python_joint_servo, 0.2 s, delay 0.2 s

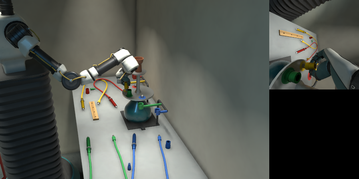R joints 35 31 79 77 -102 -112, 542 -312 240, 49 21 -85, -37 93 1, 16, tips 15 29 124, 25 61 126, 7 59 125, -10 43 56, -22 41 51. Torso joints 432. Base. Camera -152 -1603 922, 45 77 -44, 87 -50 1
arm.servo_j([0.616, 0.546, 1.377, 1.341, -1.782, -1.962])
arm.gripper.move(0.016)
arm.move_thumb(0.015, 0.029, 0.124)
arm.move_index(0.025, 0.061, 0.126)
arm.move_middle(0.007, 0.059, 0.125)
arm.move_ring(-0.010, 0.043, 0.056)
arm.move_little(-0.022, 0.041, 0.051)
torso.move(0.432)
base.move(0.000, 0.000, 0.000)

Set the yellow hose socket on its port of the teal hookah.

arm.servo_j([0.641, 0.528, 1.280, 1.334, -1.779, -1.964])
arm.gripper.move(0.001)
arm.move_thumb(0.018, 0.050, 0.117)
arm.move_index(0.022, 0.048, 0.121)
arm.move_middle(0.006, 0.051, 0.121)
arm.move_little(-0.021, 0.041, 0.051)
